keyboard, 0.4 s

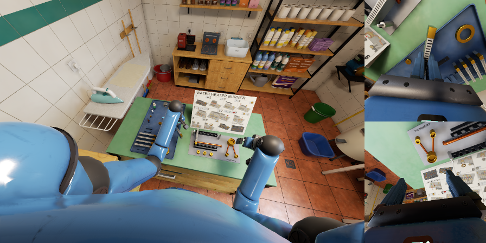R 353 611 269, 16 90 40, -93 0 36, 94. L -35 713 433, 0 100 0, -87 0 -49, 11. Base. Camera 1718, 0 82 57, 100 0 0

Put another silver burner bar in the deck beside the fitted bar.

L> d109 r1 s15 e25 x11
